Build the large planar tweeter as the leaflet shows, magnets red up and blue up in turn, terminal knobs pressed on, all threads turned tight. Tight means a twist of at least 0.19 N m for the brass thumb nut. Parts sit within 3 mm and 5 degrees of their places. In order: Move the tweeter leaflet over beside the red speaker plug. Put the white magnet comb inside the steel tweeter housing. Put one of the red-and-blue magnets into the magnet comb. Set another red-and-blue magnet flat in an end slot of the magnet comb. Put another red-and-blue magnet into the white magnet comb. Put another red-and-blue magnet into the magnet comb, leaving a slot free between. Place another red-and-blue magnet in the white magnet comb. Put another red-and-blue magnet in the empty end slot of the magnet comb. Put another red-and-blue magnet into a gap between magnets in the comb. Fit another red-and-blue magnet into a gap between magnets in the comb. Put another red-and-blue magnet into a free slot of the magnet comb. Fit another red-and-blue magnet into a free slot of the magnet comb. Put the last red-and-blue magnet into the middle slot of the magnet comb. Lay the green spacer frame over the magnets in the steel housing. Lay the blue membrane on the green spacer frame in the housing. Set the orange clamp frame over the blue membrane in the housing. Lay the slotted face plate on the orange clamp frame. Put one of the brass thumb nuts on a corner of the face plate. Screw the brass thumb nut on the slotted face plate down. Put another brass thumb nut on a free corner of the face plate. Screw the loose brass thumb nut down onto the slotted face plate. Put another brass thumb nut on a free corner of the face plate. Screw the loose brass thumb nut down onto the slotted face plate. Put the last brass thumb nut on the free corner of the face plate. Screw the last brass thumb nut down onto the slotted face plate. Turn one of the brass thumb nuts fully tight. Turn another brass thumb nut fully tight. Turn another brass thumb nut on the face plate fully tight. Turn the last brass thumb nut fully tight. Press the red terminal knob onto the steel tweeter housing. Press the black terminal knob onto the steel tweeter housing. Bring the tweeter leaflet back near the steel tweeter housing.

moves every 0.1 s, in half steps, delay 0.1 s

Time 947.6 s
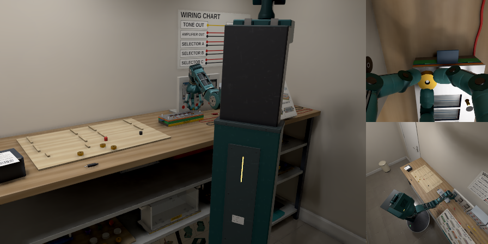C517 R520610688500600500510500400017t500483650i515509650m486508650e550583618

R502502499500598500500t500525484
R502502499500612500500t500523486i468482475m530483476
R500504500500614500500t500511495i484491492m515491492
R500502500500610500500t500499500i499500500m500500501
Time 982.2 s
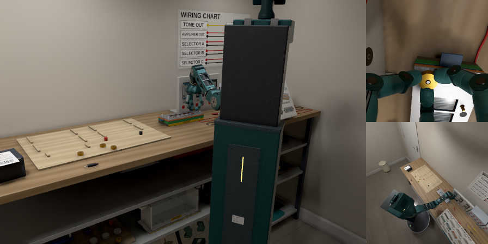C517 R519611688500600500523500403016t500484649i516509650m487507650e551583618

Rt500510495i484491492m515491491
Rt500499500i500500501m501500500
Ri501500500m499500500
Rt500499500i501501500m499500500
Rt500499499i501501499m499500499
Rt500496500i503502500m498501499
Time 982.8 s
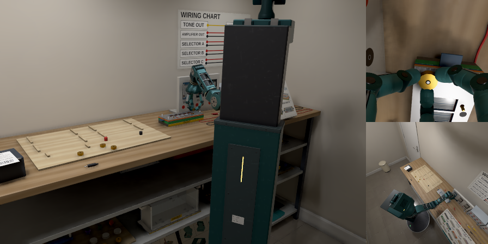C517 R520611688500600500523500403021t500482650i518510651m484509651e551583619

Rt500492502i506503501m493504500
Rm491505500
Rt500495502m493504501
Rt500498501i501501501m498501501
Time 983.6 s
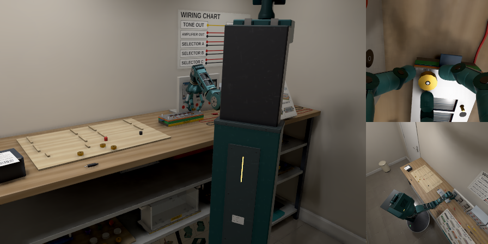C517 R520610688500600500523500403034t500475653i522513652m477513652e551583619

Rt500504500i497498500m502499500
Rt500503501i498499501m502499501
Rt500501502i504502502m500500503
Rt500503501m502499501
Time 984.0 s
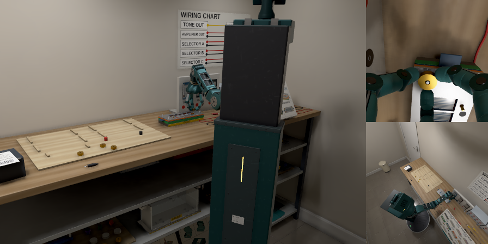C517 R520610688500600500523500403025t500480652i518510652m481511652e551583619

Rm504498500
Rt500512494i484491492m514492492
Rt500522487i470483481m526485482
R502500499500502500500t500520488i475485484m524486483
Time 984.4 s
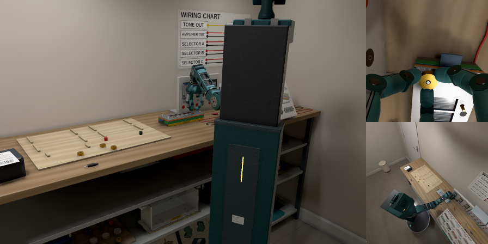C517 R520610688500600500523500403018t500483652i516509651m485509651e551583619

R502498499500534500500t500515492i480488489m518489489
R501498497500580500500
R501498497500606500500t500516491i478487487m520488487
R501498497500612500500
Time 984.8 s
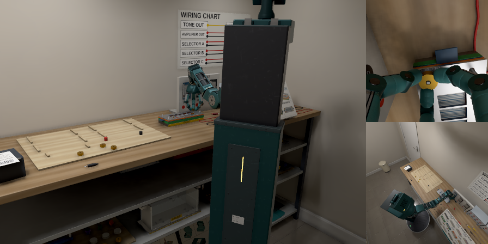C517 R520611688499600500474500403017t500484651i516509651m486508651e547580619

R499498498499614498500t500508496i490494495m509494495
R499498498499612498500t500499500i501500500m499500500
R499498498501546497500
R499498498502456499500t500499500i501501500m499501500
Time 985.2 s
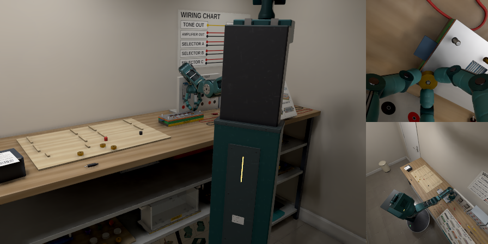C517 R520611688500600500421500439021t500482652i518510652m484509651e541568623

R499500498500402500500t500499500i501501500m498501500
R501500497500388500500m499500500
R502500499500388500500t500513494i485491492m515492492
R503500501500390500500t500525486i471483480m529483480
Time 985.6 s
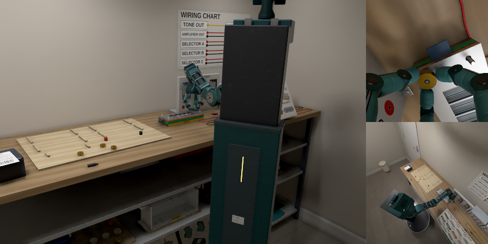C517 R520610688500600500487500401020t500482652i516509651m485509651e548581619

R501500502502454499500t500531480i465480472m535480471
R502500499500546500500i465480472
R502498499500600500500t500527483m533481473
R502498499500614500500t500523487i471483479m528484480
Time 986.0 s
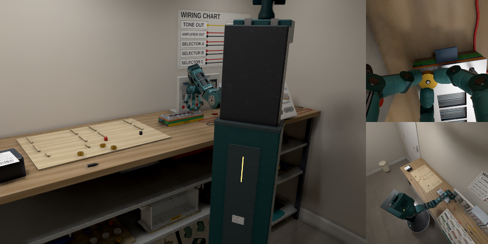C517 R520611688500600500475500403016t500484651i516509650m487508650e547579619

R501498497500614500500t500511495i485492493m514492493
R501498497500612500500t500499500i499500500m501500500
R501498497499546498500i501500500m499500500
R499500498499456498500t500499499i501501499m499501499
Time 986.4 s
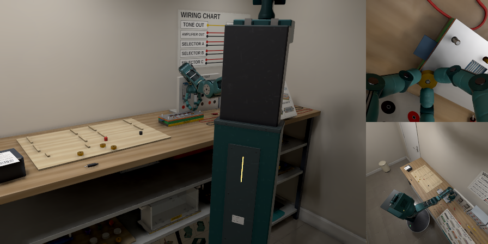C517 R520610688499600500421499439021t500481651i517510651m485509651e541568623

R499500498500402500500t500499499i501501499
R502500499502388499500t500499501i502501501m498501501
R503500501502388499500t500512495i486492493m514492493
R503500501500390500500t500524487i471483481m528484481
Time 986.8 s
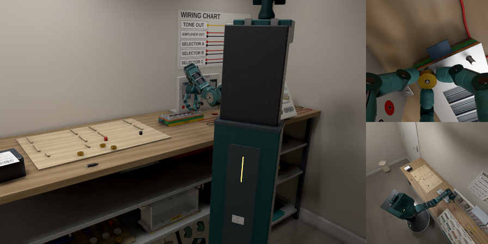C517 R520610688500600500487500401020t500482651i517510650m485509650e548581619

R502500499500454500500t500529481i465480472m535480471
R502500499500546500500t500527483m533481472
R502498499500600500500t500526484i467481474m532482473
R502498499500612500500t500521488i471484480m527485480
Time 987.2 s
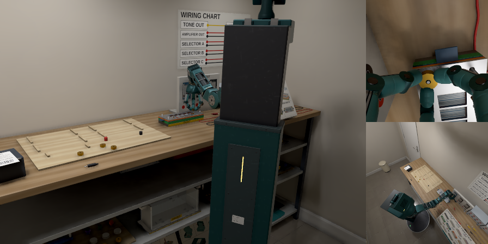C517 R520611688500600500474500403016t500484650i516509650m487507650e547579619

R502498499500614500500t500510496i486492493m513492493
R501498497500612500500t500499500i499500500m501500500
R501498497501548497500i501500500m499500500
R501500497499454498500t500499499m499500499
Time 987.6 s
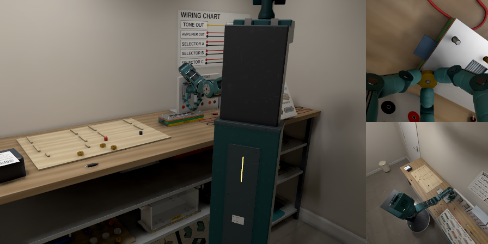C517 R520611688500600500421500439020t500482651i518510651m485509651e541568623

R501500497500402500500i500500499m500500499
R502500499500388500500t500497501i502501501m498501501
R502498499502388499500t500510496i487492494m514492493
R503500501502390499500t500523488i472484482m528484481
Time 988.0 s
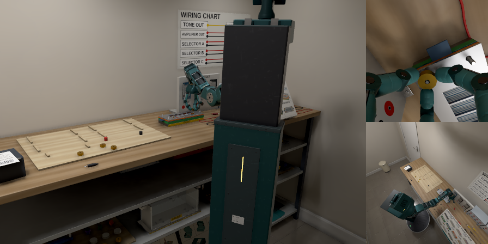C517 R520610688500600500487500401020t500481650i517510650m485509650e548581619

R503500501500454500500t500529483i466480473m535480471
R503500501501546502500t500526484m533481472
R502500499500600500500
R502500499500614500500t500523486i469482477m530483476
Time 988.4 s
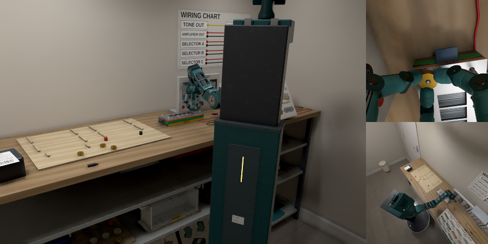C517 R520611688500600500474500403016t500484650i516509650m487507650e547580619

R502500499500614500500t500511494i485491491m515491491
R501498497500610500500t500499500i500500501m500500501
R501498497499544498500i501500500m499500500
R501500497499454498500t500499500i501501500m499500500
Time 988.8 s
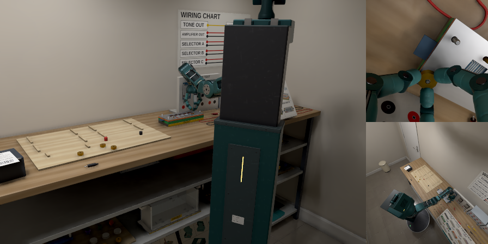C517 R520610688500600500421500439020t500482650i517510651m485509651e541568623

R501500497500402500500m500500499
R502500499500388500500t500497502i502501502m499501501
R501500502500386500500t500510496i486492493m515491492
R501500502500390500500t500523487i472484481m528484480
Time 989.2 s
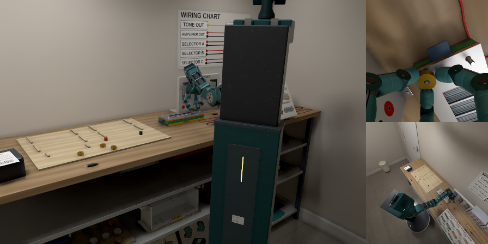C517 R520611688500600499477500403023t500479651i518511651m484509651e546578619

R503500501503456501500t500529482i466480472m535480470
R503498501501546502500t500526484m534481471
R502496499501598502500m533481472
R502498499500612500500t500523486i469482477m530483476
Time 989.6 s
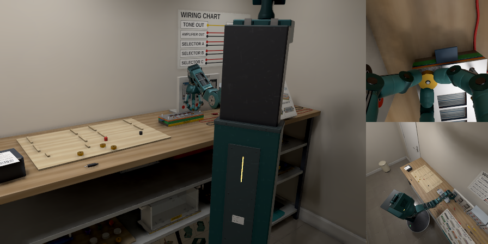C517 R520611688499600500475500403016t500484650i516509650m487507650e547580619

R502498499500616500500t500511495i485491492m515491491
R502496499500614500500t500499500i499500500m500500501
R501496497501546497500i501500500m499500500
R499498498501454497500t500499499m499500499
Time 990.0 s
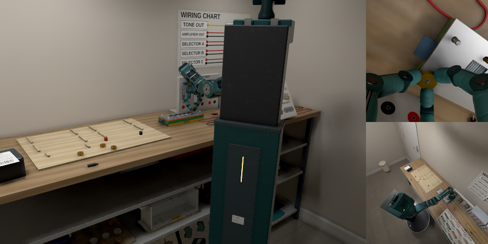C517 R520611688499600500421500439021t500481650i517510651m485509651e541568623

R499500498500402500500i500500499
R504498499500390500500t500497502i502501501m499501501
R503498501500388500500t500510496i486492493m514492493
R501500502500390500500t500522489i472484482m528484481
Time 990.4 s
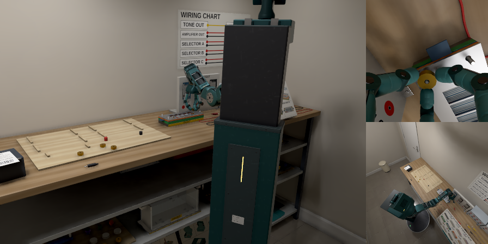C517 R520610688500600500487500401020t500481651i517510650m485509651e548581619

R503502501502454499500t500528483i466480473m535480471
R503500501501546502500t500525484
R502500499498598501500
R502508499498612501500t500518488i469482476m530483474
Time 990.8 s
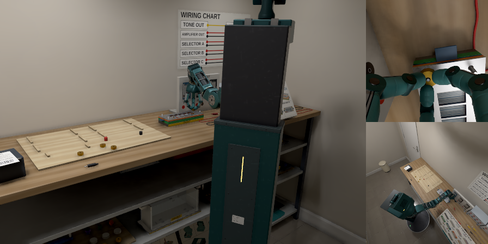C517 R520609688499600500475500403010t500489647i514508649m489506649e547579619

R502508499499616498500i469482474
R502508499499614498500
R504508499499580498500t500515491i473484480m526485479
R503508497499536498500t500503499i487493493m511494493
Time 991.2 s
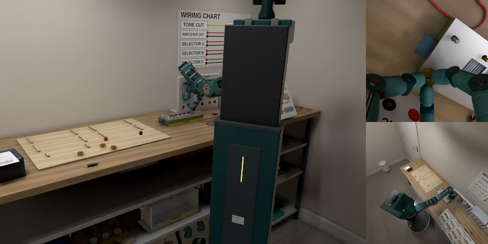C517 R520609688499600501416500446010t500488647i514508649m489506649e540566624

Rt500491504i503502502m494503502
Rt500487505i507504503m490506503
Rt500485506i509505504m488507504
Rt500484506i508505504
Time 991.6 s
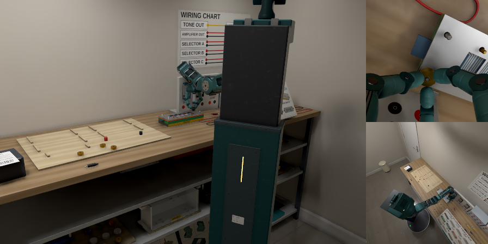C517 R520610687500600501414500449027t500478652i519511652m481511652e540565624

Rt500493502i503502501m497502501
Rt500501500i499500500m501500500
R500498500t500504499
hold
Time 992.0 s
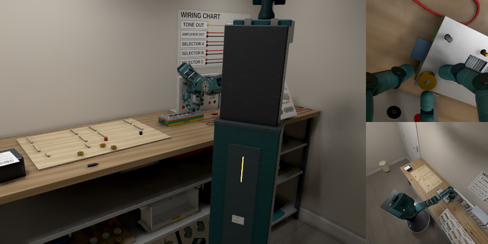C517 R520611688500600501414500450034t500474653i522513653m479512653e540565624

Rt500501500m499500500
R500486500t500499500i501501500m498501500
R499464498500498500500
R493438492500486500500
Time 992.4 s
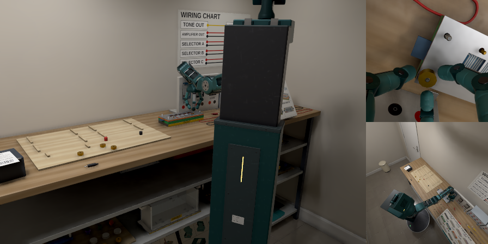C517 R520608688500600501414500450034t500475653i522513653m478513653e540564624

R483422485500470500500
R479416478500460500500
R475420475500456500500
R479434478498460501500
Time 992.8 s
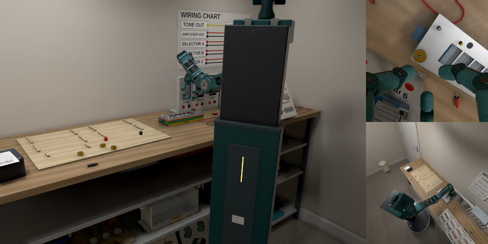C517 R515589684500600501431500428036t500474653i523513653m477513653e537563623

R486452486499470498500
R493472492500482500500
hold
hold
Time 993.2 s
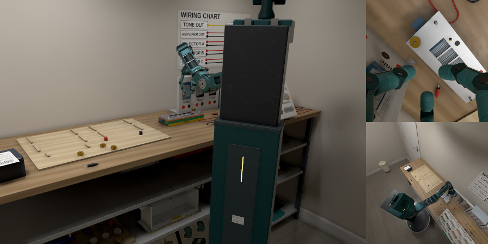C517 R513582681500600501443500418036t500474653i523513653m477513653e536562622

hold
hold
B499500501
B497500508
B492500518
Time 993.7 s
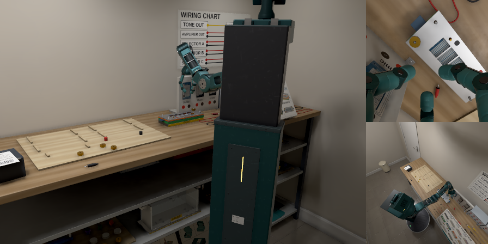C517 R513583681499600500442500418036t500474653i523513653m477513653e535562622

B487500530
R496498495 B483499541
R494498494 B479499552
B474499559
